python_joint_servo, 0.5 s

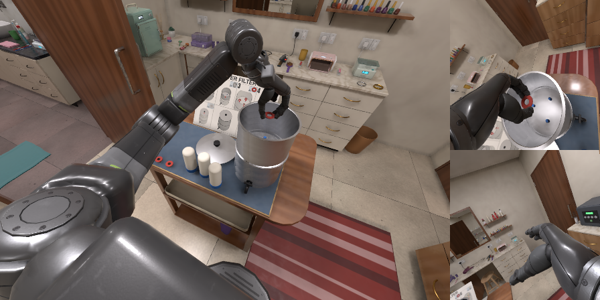R joints 12 50 71 139 -98 91 -104, 282 -370 1372, 75 60 -30, 67 -68 32, 96, tips 15 -12 123, 21 106 124, 4 106 125, -13 107 122, -28 104 102. L joints 66 31 -37 99 67 -96 4, 502 160 1153, -1 1 -100, -71 71 2, 25, tips 15 -27 124, 24 -66 125, 7 -68 125, -10 -43 56, -22 -42 51. Torso joints 380. Base. Head 30 48. Camera 60 71 1472, 58 32 -75, 50 -87 2
right.servo_j([0.213, 0.868, 1.231, 2.425, -1.716, 1.589, -1.822])
right.gripper.move(0.096)
right.move_thumb(0.015, -0.012, 0.123)
right.move_index(0.021, 0.106, 0.124)
right.move_middle(0.004, 0.106, 0.125)
right.move_ring(-0.013, 0.107, 0.122)
right.move_little(-0.028, 0.104, 0.102)
left.servo_j([1.156, 0.547, -0.645, 1.731, 1.170, -1.668, 0.071])
left.gripper.move(0.025)
left.move_thumb(0.015, -0.027, 0.124)
left.move_index(0.024, -0.066, 0.125)
left.move_middle(0.007, -0.068, 0.125)
left.move_ring(-0.010, -0.043, 0.056)
left.move_little(-0.022, -0.042, 0.051)
torso.move(0.380)
base.move(0.000, 0.000, 0.000)
head.move(0.522, 0.839)

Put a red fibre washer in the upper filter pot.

right.servo_j([0.215, 0.870, 1.230, 2.426, -1.715, 1.588, -1.819])
left.servo_j([1.176, 0.457, -0.707, 1.700, 1.108, -1.662, 0.122])
left.gripper.move(0.011)
left.move_thumb(0.016, -0.037, 0.122)
left.move_index(0.023, -0.062, 0.124)
left.move_middle(0.006, -0.062, 0.123)
left.move_little(-0.021, -0.041, 0.052)
